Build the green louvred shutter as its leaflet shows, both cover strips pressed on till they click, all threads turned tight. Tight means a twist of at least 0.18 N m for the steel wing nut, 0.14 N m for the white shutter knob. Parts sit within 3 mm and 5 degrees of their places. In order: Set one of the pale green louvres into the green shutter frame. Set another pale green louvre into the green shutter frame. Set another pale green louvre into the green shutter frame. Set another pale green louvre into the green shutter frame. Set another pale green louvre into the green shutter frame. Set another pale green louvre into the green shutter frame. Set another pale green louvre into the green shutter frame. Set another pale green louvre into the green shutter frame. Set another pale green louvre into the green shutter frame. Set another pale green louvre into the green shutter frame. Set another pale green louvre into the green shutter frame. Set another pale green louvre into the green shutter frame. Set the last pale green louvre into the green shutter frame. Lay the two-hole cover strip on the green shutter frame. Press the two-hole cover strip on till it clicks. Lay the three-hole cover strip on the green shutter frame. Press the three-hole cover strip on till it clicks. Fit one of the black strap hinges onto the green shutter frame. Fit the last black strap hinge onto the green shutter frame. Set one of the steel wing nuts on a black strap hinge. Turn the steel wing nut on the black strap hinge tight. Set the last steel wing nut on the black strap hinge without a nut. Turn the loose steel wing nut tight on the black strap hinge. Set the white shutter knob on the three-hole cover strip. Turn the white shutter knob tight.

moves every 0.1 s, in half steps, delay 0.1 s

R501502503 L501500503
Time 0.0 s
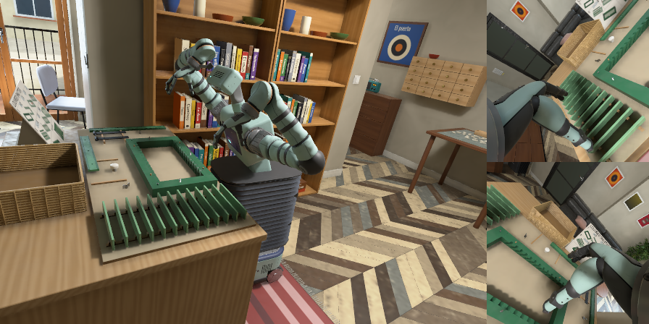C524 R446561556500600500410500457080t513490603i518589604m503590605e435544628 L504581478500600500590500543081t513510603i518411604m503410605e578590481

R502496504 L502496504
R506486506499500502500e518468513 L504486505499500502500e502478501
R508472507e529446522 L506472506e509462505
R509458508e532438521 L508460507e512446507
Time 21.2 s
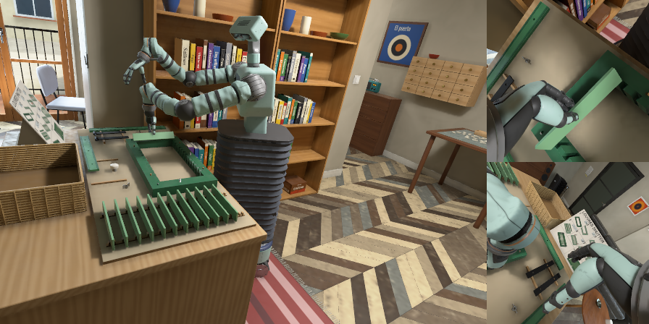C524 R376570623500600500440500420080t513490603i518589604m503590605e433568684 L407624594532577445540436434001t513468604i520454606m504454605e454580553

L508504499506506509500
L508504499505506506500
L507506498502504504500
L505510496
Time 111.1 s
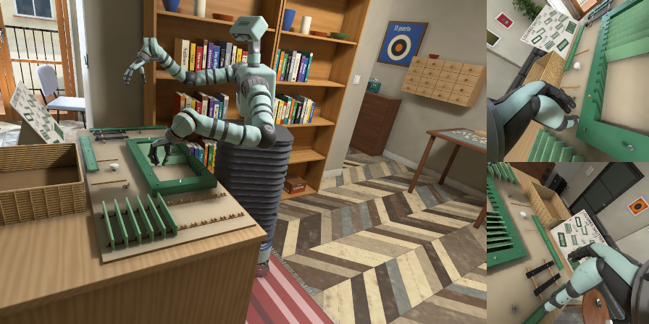C524 R376570623500600500440500420080t513490603i518589604m503590605e433568684 L444612485500600499600500495012t512473604i520448605m505448605e536580505

L535502386502452501500
L544512391500450500500
L552520397498448499500
L553528410497452500500
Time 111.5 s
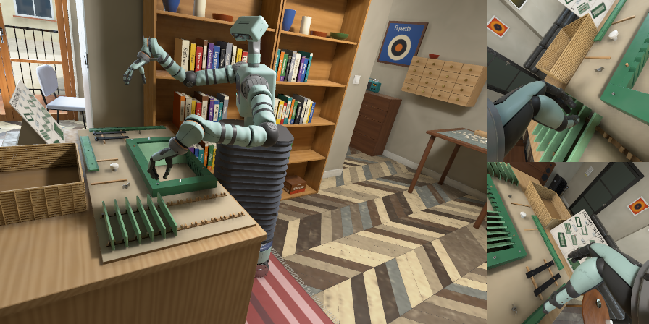C524 R376570623500600500440500420080t513490603i518589604m503590605e433568684 L453614460500600501595500532012t512473604i520448605m505448605e538578504

L546534425497458500500e499512504
L530538453498472499500
L514538481497488498500
L505524496
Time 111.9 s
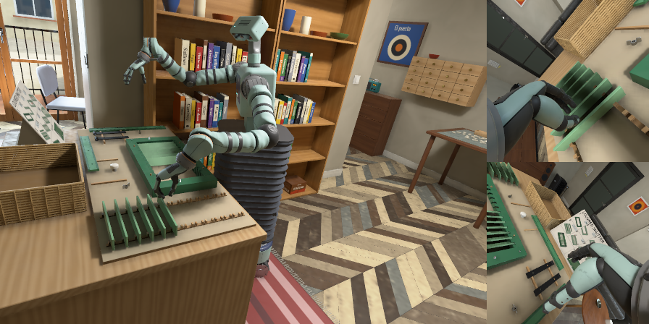C524 R376570623500600500440500420080t513490603i518589604m503590605e433568684 L460622449500600501586500551012t512473604i520448605m505448605e538581505

hold
hold
hold
L502502504
L502500507 B500502500
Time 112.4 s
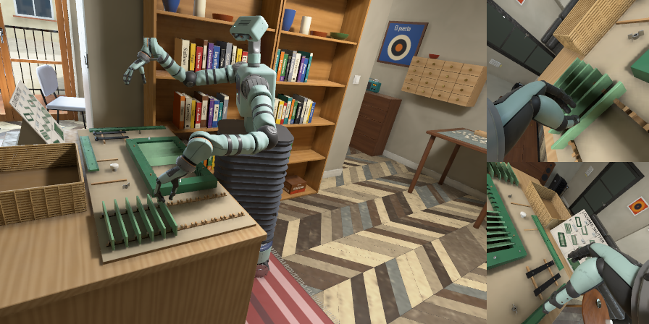C524 R376570623500600500440500420080t513490603i518589604m503590605e433568684 L460623449500600500586500551012t512473604i520448605m505448605e538582506

L502500511 B501504500
L502502514 B501506500
L502502517 B501508500
L503500520 B502510500
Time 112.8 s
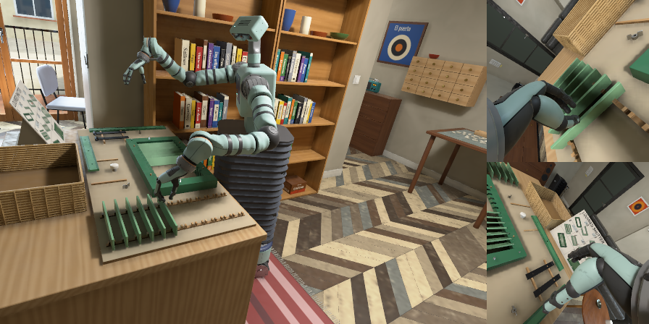C524 R376570621500600500440500420080t513490603i518589604m503590605e433568681 L460623449500600500586500551012t512473604i520448605m505448605e540582504

L504500525 B502512500
L501500528 B502513500
L503500530 B502514500
L504502531 B502515500
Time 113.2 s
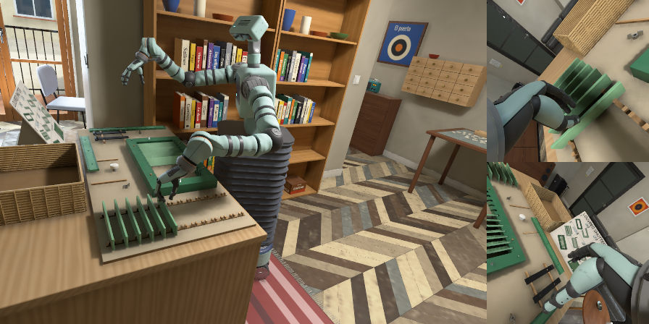C524 R376570615500600500440500420080t513490603i518589604m503590605e433568675 L460622449500600499586500551012t512473604i520448605m505448605e543582499

L503500532 B502515500
L503500532 B502515500
L503500532 B503515500
L502502531 B503514500
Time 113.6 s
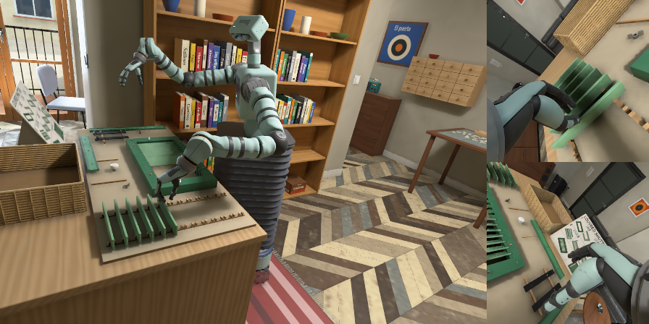C524 R376570608500600500440500420080t513490603i518589604m503590605e433568668 L461622449500600499586500551012t512473604i520448605m505448605e547582493

L501502528 B502513500
L502500527 B501512500
L505498524 B502511500
L504498521 B502509500
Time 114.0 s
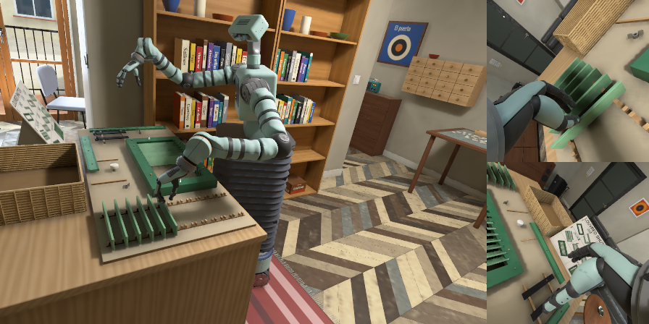C524 R375570603500600500440500420080t513490603i518589604m503590605e432568663 L460623449500600499586500551012t512473604i520448605m505448605e549582488

L501502516 B501507500
L500502513 B500505500
B500503500
L504498505
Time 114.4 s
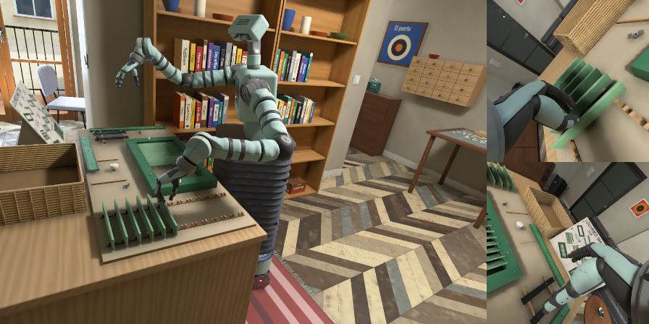C524 R375570600500600500440500420080t513490603i518589604m503590605e432568661 L460623449500600500586500551012t512473604i520448605m505448605e550583486

hold
L500500503
hold
hold
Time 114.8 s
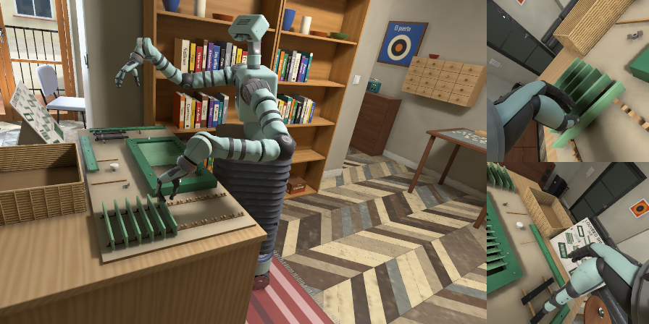C524 R375570600500600500440500420080t513490603i518589604m503590605e432568660 L461622449500600500586500551012t512473604i520448605m505448605e550582486

hold
hold
hold
L502514501t500503500i500497500m500497500
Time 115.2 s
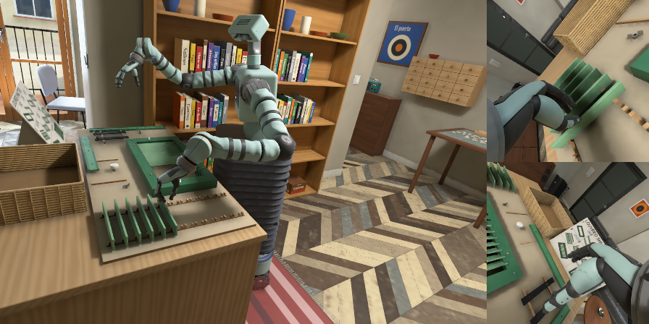C524 R376570600500600500440500420080t513490603i518589604m503590605e432568660 L461623449500600500586500551012t512473604i520448605m505448605e550582486

L502530501
L502534501
L502534501
L502530501
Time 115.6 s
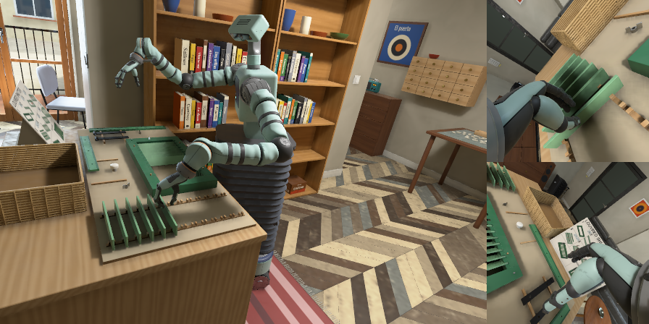C524 R375570600500600500440500420080t513490603i518589604m503590605e432568660 L461630449500600500586500551018t512476604i520445605m505445605e549586488

L502522501
L502512501
hold
hold
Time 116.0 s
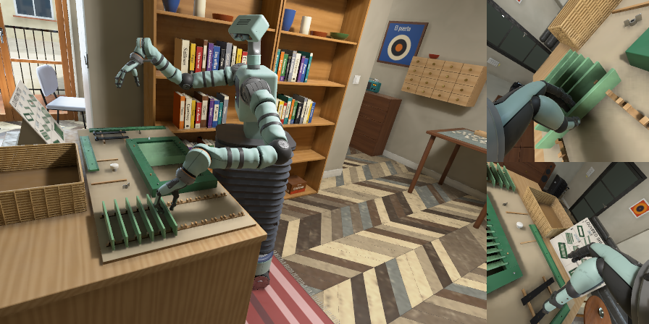C524 R376570600500600500440500420080t513490603i518589604m503590605e432568661 L460633449500600500586500551018t512476604i520445605m505445605e549588489

Lt500498500i500502500m500503500
Lt500496500i500504500m500505500
Lt500496500i500504500m500505500
Lt500496500i500505500m500505500
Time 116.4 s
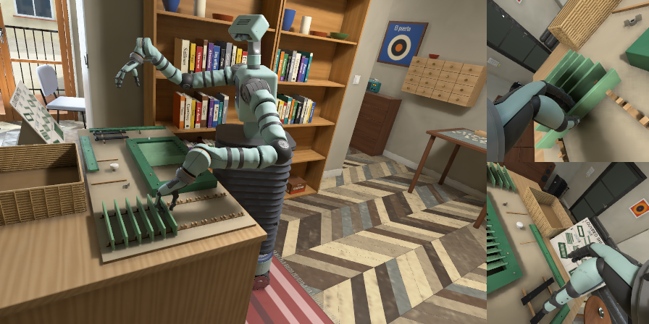C524 R376570600500600500440500420080t513490603i518589604m503590605e432568661 L461633449500600500586500551011t512473604i520449605m505450605e549588489

Lt500496500i500505500m500505500
Lt500496500i500505500m500505500
Lt500496500i500505500m500506500
Lt500501500i500505500m500500499
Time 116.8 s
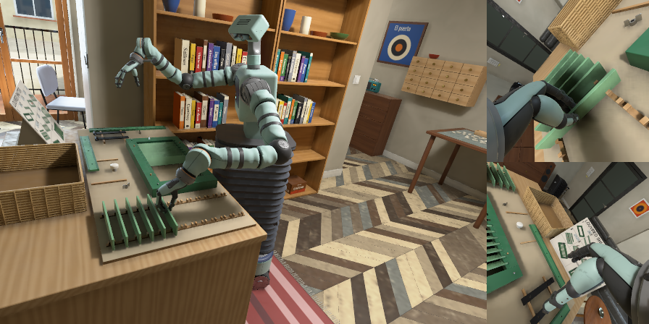C524 R375570600500600500440500420080t513490603i518589604m503590605e432568660 L460633449500600500586500551004t512470605i521454606m505454606e549588489

Lt500497499i499501499m500502498
Lt501490497i498503498m500504497
Lt502485494i498504497m500506497
Lt502486495i499505498m500507497
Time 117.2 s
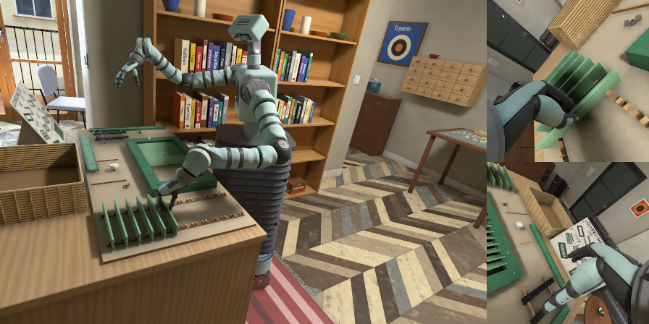C524 R375570600500600500440500420080t513490603i518589604m503590605e432568660 L461633449500600500586500551002t513469604i520454605m506455605e549588489

L502496504i499506498m499507497
L503476502t501488496
L500452503
L492434517500508500500
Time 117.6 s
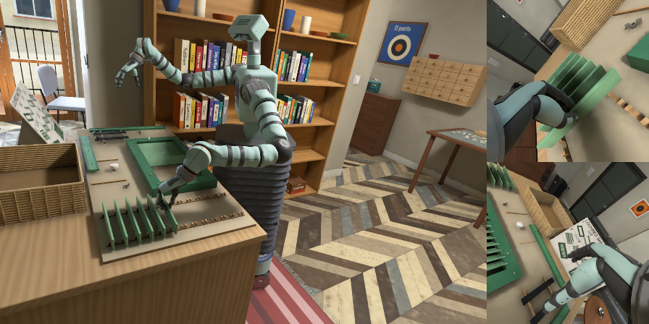C524 R375570600500600500440500420080t513490603i518589604m503590605e432568661 L460627449500600500586500551001t513469604i520454605m505455605e550585487

L481430536500518500500
L463442567500532500500
L448458593501546498500e469478482
L448472606499552494500
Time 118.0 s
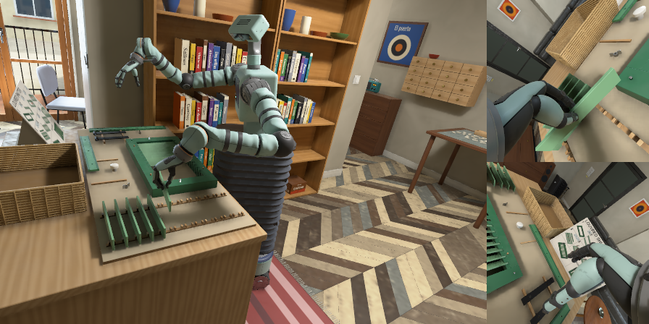C524 R376570600500600500440500420080t513490603i518589604m503590605e432568661 L453614462501600499596500529001t513469604i520454605m505455605e547578483

L455482611498552489500
L464492615495550484500
L470502617491548478500e430462477
L477508618489548474500e416468482
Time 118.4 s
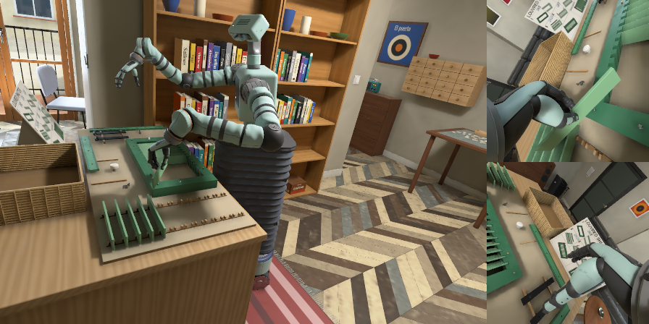C524 R376570600500600500440500420080t513490603i518589604m503590605e432568661 L444612487512599492599487492001t513469604i520454605m505455605e534571478

L481510616489546474500e407480491
L481512616489544474500e397498501
L480514617490544473500e386516512
L480512617490546473500e376526525
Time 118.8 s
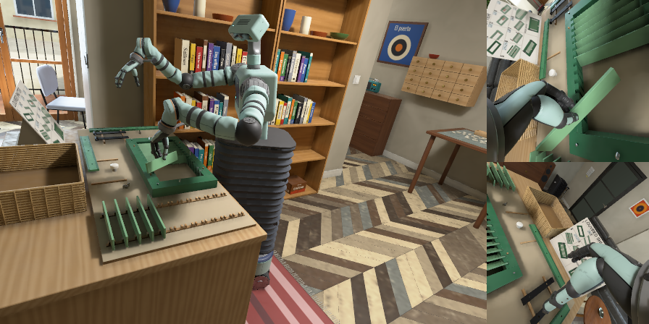C524 R376570600500600500440500420080t513490603i518589604m503590605e433568660 L440615512527593476586465462001t513468604i520454605m505455605e512571479

L481512618488546473500e374528538
L481512618488544473500e370522553
L481512616489544474500e376516565
L485514611490542477500e388514573
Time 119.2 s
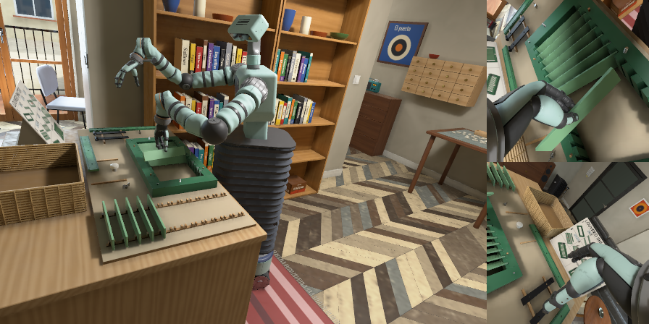C524 R375570600500600500440500420080t513490603i518589604m503590605e432568660 L436618537534583456559445441001t513468604i520454605m505455605e485576490

L487518598490538480500
L490528563494524485500
L496532529498510493500
L501522508
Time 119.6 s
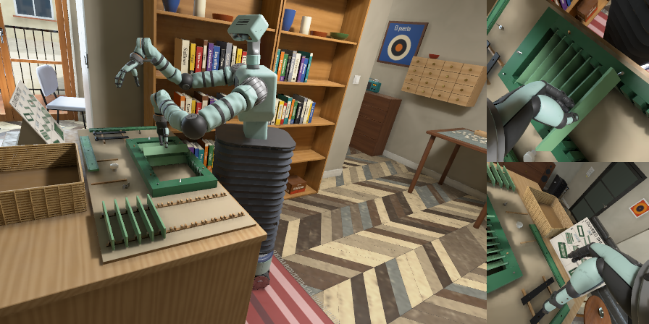C524 R375570600500600500440500420080t513490603i518589604m503590605e432568660 L433623551534576445540435435001t513468604i520454605m505455605e471580502

hold
hold
hold
L503502502502506504500
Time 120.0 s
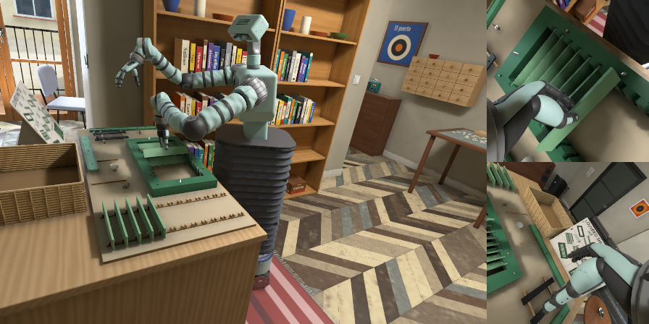C524 R376570600500600500440500420080t513490603i518589604m503590605e432568661 L433624551534577445540436435001t513468604i520454605m505455605e472580502

L506504502502510507500
L507506500501510506500
L506506499501508506500
L504508498
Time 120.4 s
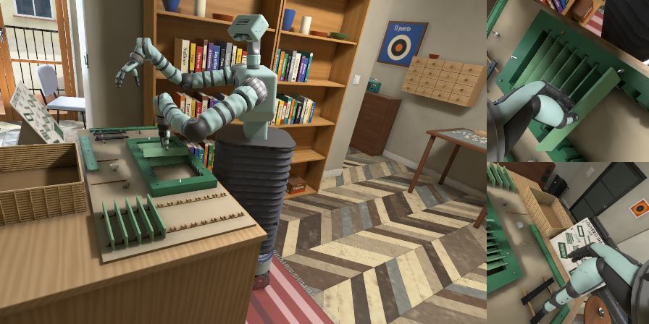C524 R375570600500600500440500420080t513490603i518589604m503590605e432568660 L434625551526579444538438431001t513468604i520454605m505455605e474582501

L505510496500502500500
L505508496
L505508496
L506506499
